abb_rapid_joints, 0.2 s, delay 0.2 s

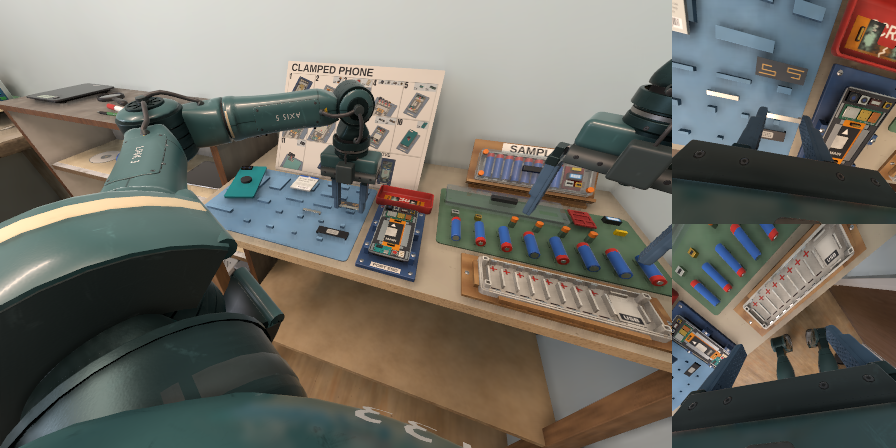R joints 111 3 -91 67 -71 98 -114, 479 38 175, 0 0 -100, 0 -100 0, 110. L joints 100 75 -95 106 -86 93 -121, 418 388 51, 1 0 -100, 47 -88 1, 45. Torso joints 246. Base. Head 48 40. Camera 86 63 384, 51 57 -64, 74 -67 0
T_ROB_R: MoveAbsJ [111.0,2.7,-90.6,67.0,-70.6,98.4,-114.4], vmax, fine, tool0;
T_ROB_R: g_MoveTo 110.0;
T_ROB_L: MoveAbsJ [100.4,75.0,-95.3,105.5,-86.3,93.3,-121.2], vmax, fine, tool0;
T_ROB_L: g_MoveTo 45.0;
Set_torso [246.1];
Set_base [0.0,0.0,0.0];
Set_head [48.1,40.1];

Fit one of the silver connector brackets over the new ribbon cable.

T_ROB_L: MoveAbsJ [100.0,61.7,-93.5,100.4,-84.6,93.8,-113.0], vmax, fine, tool0;
T_ROB_L: g_MoveTo 35.1;
Set_base [-0.1,0.0,0.0];
